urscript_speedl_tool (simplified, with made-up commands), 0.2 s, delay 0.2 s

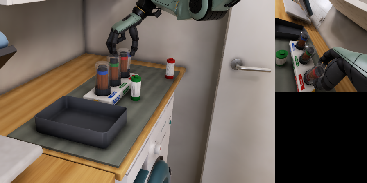R -47 323 1129, 0 100 0, -95 0 -32, 54, tips 20 17 149, 32 90 151, 9 90 150, -14 52 67. Camera 474, 2 41 91, 100 -4 0

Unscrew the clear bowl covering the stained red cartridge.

speedl(in_tool([0.005, 0.002, 0.001, 0.00, 0.00, 1.18]), a=5)
rq_move(112)
set_thumb([-0.006, 0.000, 0.000])
set_index([-0.002, 0.011, -0.001])
set_middle([0.000, 0.000, 0.000])
set_ring([0.000, -0.005, 0.020])
